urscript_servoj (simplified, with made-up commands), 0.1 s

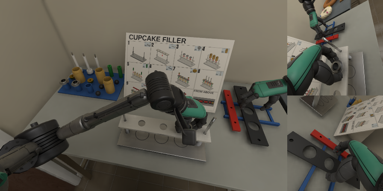R joints 77 48 -82 45 123 -81 -99, 549 -357 849, -1 0 -100, 2 100 0, 64, tips 15 7 125, 24 86 126, 6 86 125, -10 40 66, -22 39 59. L joints 43 21 -56 122 40 -82 11, 364 -74 917, 1 0 -100, -48 88 0, 37, tips 15 -20 124, 24 -73 125, 6 -73 125, -10 -43 56, -22 -42 51. Torso joints 268. Base. Head 11 43. Camera 124 15 1320, 65 14 -75, 19 -98 -2
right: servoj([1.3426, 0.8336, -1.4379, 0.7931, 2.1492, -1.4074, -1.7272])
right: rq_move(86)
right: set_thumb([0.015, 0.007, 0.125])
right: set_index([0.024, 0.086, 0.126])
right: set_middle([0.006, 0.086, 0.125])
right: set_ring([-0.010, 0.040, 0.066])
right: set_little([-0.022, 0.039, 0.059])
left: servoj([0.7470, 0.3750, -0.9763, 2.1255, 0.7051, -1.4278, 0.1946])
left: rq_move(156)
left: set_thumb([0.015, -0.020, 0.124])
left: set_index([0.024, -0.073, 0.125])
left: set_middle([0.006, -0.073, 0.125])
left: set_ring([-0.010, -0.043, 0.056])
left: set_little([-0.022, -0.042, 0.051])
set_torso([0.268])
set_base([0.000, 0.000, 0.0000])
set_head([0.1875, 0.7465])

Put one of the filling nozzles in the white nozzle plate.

right: set_thumb([0.016, 0.007, 0.125])
right: set_middle([0.006, 0.086, 0.126])
left: servoj([0.7365, 0.3799, -0.9832, 2.1193, 0.6947, -1.4111, 0.1889])
left: rq_move(194)
left: set_thumb([0.016, -0.037, 0.121])
left: set_index([0.023, -0.064, 0.123])
left: set_middle([0.006, -0.064, 0.123])
left: set_ring([-0.011, -0.042, 0.056])
left: set_little([-0.021, -0.041, 0.051])
set_base([0.000, 0.000, 0.0002])
